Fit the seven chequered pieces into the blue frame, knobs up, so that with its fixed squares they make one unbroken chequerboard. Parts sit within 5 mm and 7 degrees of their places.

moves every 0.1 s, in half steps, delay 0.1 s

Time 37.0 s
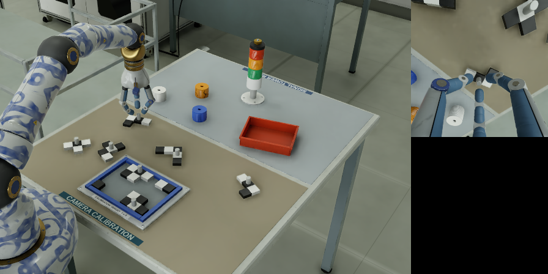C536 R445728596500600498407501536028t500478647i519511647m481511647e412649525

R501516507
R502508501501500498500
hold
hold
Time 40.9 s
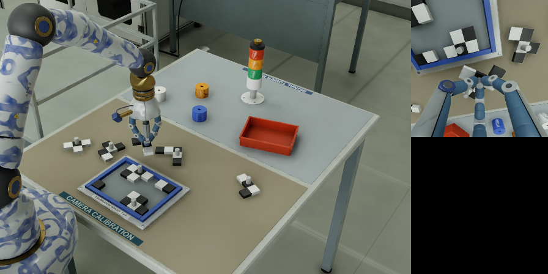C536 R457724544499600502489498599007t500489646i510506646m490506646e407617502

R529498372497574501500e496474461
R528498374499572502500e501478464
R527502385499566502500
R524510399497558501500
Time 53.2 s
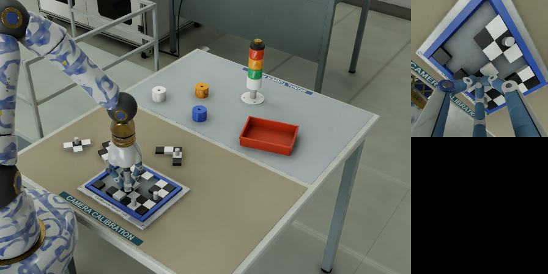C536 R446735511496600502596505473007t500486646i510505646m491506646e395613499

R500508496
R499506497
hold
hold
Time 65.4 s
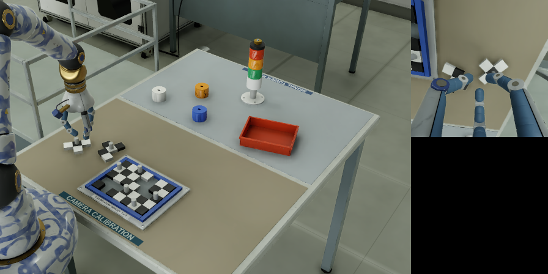C536 R406727561500600499445501583027t500478647i519511647m482511647e385615502

R483522514
R496514503
R501506498
hold
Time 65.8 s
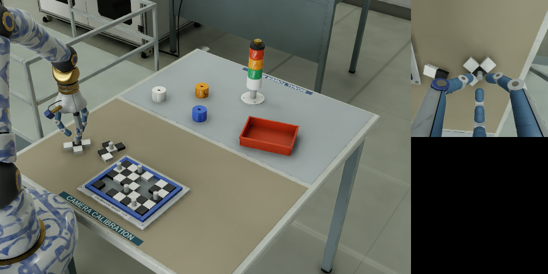C536 R401731565500600500448500585027t500478647i519511647m482511647e383618506

hold
hold
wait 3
R498506499
R496512498t500503500i497498500m503498500
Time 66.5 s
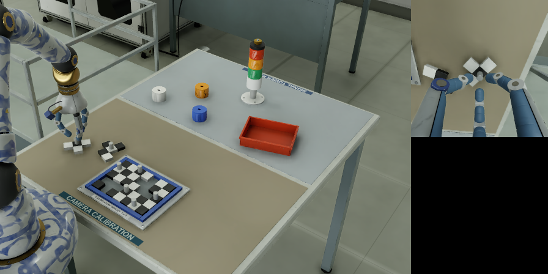C536 R401732565500600500448500585027t500478647i519511647m482511647e383618506

R499518497t500505500i495497500m505497500
R499518497t500505500
R498516499t500505500i495497500m505497500
R498512499501500498500t500505500i495497500m505497500
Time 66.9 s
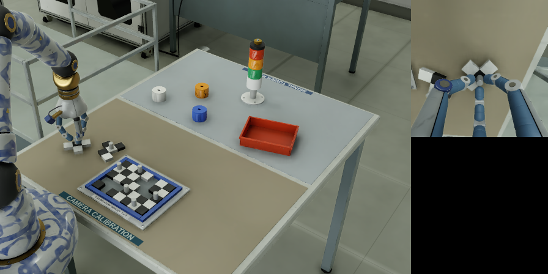C536 R400736565500600500448500585017t500483647i514508647m486508647e383619507

Rt500505500i495497500m505497500
Rt500505500i494497500m505497500
Rt500505498i493496496m507496496
Rt500513492i482490487m518489487
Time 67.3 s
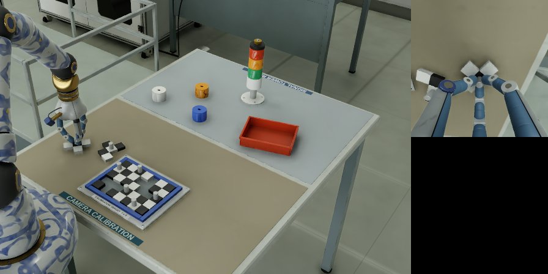C536 R400737565500600500448500585010t500487648i511506648m489506648e383620508

Rt500521487i473484478m527484478
Rt500522486i472484477m529484477
Ri473485478m528484477
hold
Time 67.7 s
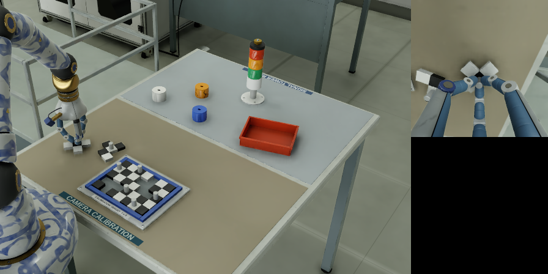C536 R400737565500600500448500585007t500488646i510505646m490506647e383620508

hold
R500492500i473485479
R500482500e492494493
R504462497500502500500
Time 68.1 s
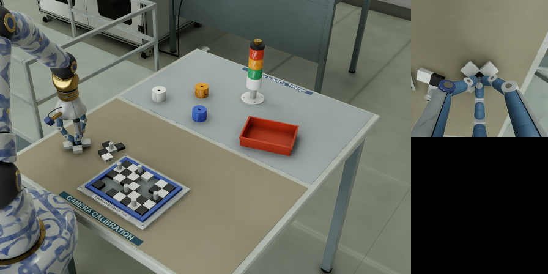C536 R400736565500600500448500585007t500488646i510505646m490506646e383620507

R507446492500506500500
R520448472499516502500
R535458453500528500500
R554474431498540499500
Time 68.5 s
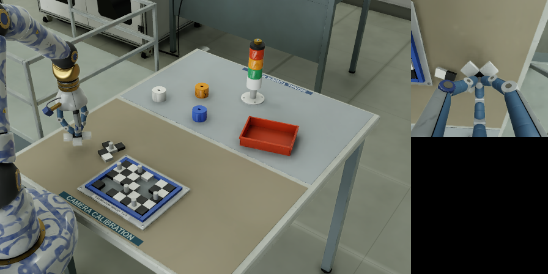C536 R404726560500600500455500590007t500488646i510506646m490506646e383615501

R565490415498548499500
R572498407497554501500
R574498404498554499500
R571498404498554499500e515482465
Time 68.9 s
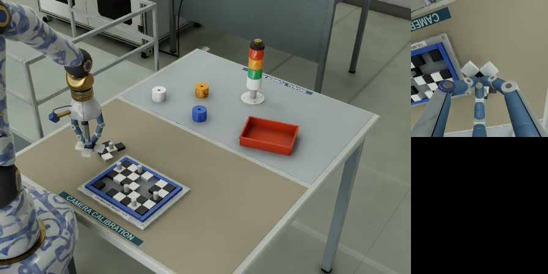C536 R418724542500600499491501600007t500488646i510506646m490506646e387608492

R570498406498554499500
R560506419496546498500
R550514434496538498500
R533528457496524498500
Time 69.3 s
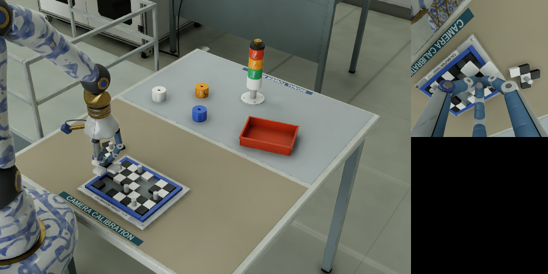C536 R431725523499600499527501596007t500488646i510506646m490506646e391604484

R519538478498512499500
R507532492
R501518498
R500506500
